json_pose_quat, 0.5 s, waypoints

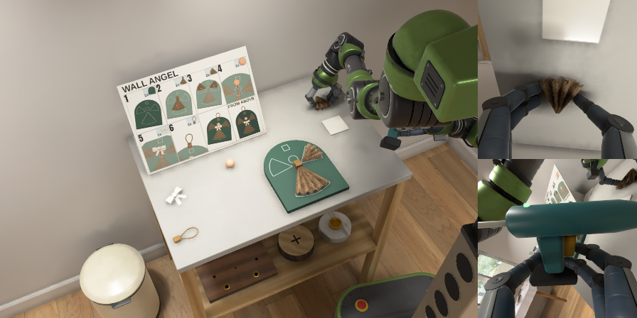R 389 43 143, 19 98 -11, 55 -19 -81, 35, tips 0 -29 146, 12 31 147, -12 15 147. L 680 176 18, 10 -2 -100, -19 98 -4, 48, tips 0 33 145, 12 -32 147, -12 -32 146. Base. Camera -508 627 1234, 63 -7 -77, -18 -98 -5
{"right": {"position": [0.389, 0.043, 0.143], "rotation": [0.615, -0.727, -0.156, -0.261], "gripper": 0.035, "thumb": [0.000, -0.029, 0.146], "index": [0.012, 0.031, 0.147], "middle": [-0.012, 0.015, 0.147]}, "left": {"position": [0.680, 0.176, 0.018], "rotation": [0.047, -0.096, 0.994, -0.016], "gripper": 0.048, "thumb": [0.000, 0.033, 0.145], "index": [0.012, -0.032, 0.147], "middle": [-0.012, -0.032, 0.146]}, "base": [0.000, 0.000, 0.000]}

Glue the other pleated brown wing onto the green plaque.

{"right": {"position": [0.388, 0.043, 0.144], "rotation": [0.615, -0.728, -0.159, -0.259], "gripper": 0.019, "thumb": [0.000, -0.020, 0.144], "index": [0.012, 0.023, 0.145], "middle": [-0.012, 0.005, 0.144]}, "left": {"position": [0.680, 0.176, 0.019], "gripper": 0.045, "thumb": [0.000, 0.034, 0.145], "index": [0.012, -0.033, 0.147], "middle": [-0.012, -0.025, 0.146]}, "base": [0.000, -0.001, 0.000]}
